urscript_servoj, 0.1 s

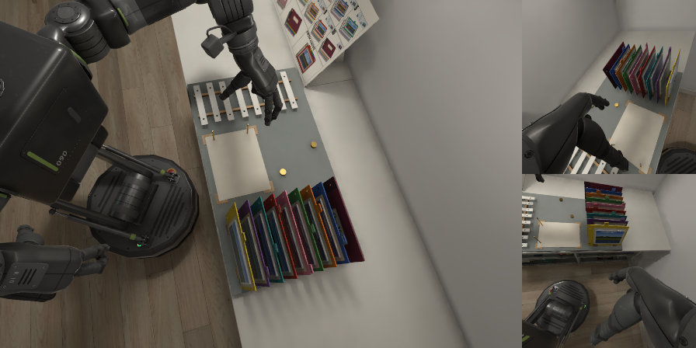R joints 131 64 -72 130 127 -102 83, 251 -191 1104, -42 22 -88, 90 -1 -44, 96, tips 15 -12 123, 23 106 124, 6 106 125, -10 40 66, -22 39 60. L joints 98 56 -58 113 89 -93 58, 449 192 1054, -19 -24 -95, -98 9 17, 96, tips 15 12 123, 23 -106 124, 6 -106 125, -10 -40 66, -21 -39 59. Torso joints 214. Base. Camera 532 -143 1592, -1 33 -94, 95 29 9
servoj([2.2884, 1.1230, -1.2608, 2.2758, 2.2102, -1.7732, 1.4547]) # right
rq_move(0) # right
set_thumb([0.015, -0.012, 0.123]) # right
set_index([0.023, 0.106, 0.124]) # right
set_middle([0.006, 0.106, 0.125]) # right
set_ring([-0.010, 0.040, 0.066]) # right
set_little([-0.022, 0.039, 0.060]) # right
servoj([1.7025, 0.9690, -1.0159, 1.9778, 1.5498, -1.6258, 1.0170]) # left
rq_move(0) # left
set_thumb([0.015, 0.012, 0.123]) # left
set_index([0.023, -0.106, 0.124]) # left
set_middle([0.006, -0.106, 0.125]) # left
set_ring([-0.010, -0.040, 0.066]) # left
set_little([-0.021, -0.039, 0.059]) # left
set_torso([0.214])
set_base([0.000, 0.000, 0.0000])

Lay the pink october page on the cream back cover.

servoj([2.2919, 1.1157, -1.2605, 2.2765, 2.2128, -1.7721, 1.4608]) # right
set_middle([0.005, 0.106, 0.125]) # right
set_ring([-0.010, 0.040, 0.067]) # right
set_little([-0.021, 0.038, 0.060]) # right
servoj([1.7005, 0.9761, -1.0132, 1.9797, 1.5529, -1.6240, 1.0136]) # left
set_base([0.035, -0.039, 0.0968])
